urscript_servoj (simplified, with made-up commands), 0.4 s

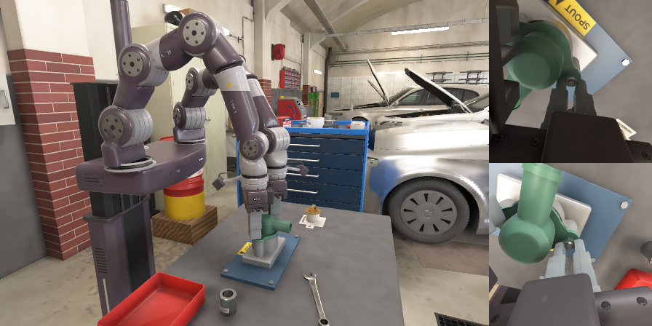R joints -1 25 32 105 0 18 -20, 399 -183 95, 0 0 -100, 36 -93 0, 12. L joints -36 42 27 73 0 38 -123, 433 -85 94, 0 0 -100, -36 93 0, 12. Torso joints 792. Base. Camera 545 -829 433, -25 94 -23, 97 25 -2
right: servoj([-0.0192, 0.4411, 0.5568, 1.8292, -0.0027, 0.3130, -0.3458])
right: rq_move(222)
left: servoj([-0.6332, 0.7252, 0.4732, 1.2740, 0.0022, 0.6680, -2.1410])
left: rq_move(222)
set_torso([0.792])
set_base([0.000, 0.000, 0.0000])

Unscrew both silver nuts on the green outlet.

right: servoj([-0.0142, 0.4429, 0.5560, 1.8251, -0.0005, 0.3172, -0.5499])
right: rq_move(255)
left: servoj([-0.6313, 0.7198, 0.4763, 1.2805, 0.0034, 0.6636, -1.9440])
left: rq_move(255)
set_base([0.000, 0.000, 0.0001])
